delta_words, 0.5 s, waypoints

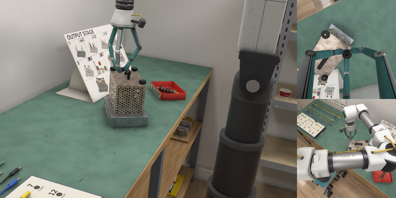R -64 344 1171, 1 100 0, -95 1 -33, 19, tips 0 -15 198, 14 8 199, -14 8 198. Base. Camera 560, 3 36 93, 100 -9 0

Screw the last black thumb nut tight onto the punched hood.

R left 1 down 41 tipleft 1 close 15t500511496i479490492m520493493 B500500500
